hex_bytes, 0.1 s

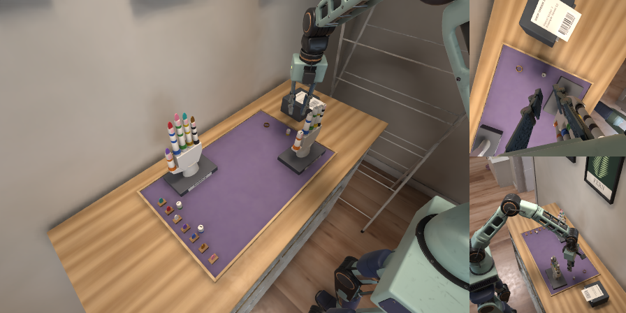R 221 502 669, 1 100 3, 100 0 -10, 28. Base. Camera 658, 0 75 66, 100 0 0

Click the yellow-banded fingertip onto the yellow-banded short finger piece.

84F7ED90C8107E06FACB7800800800
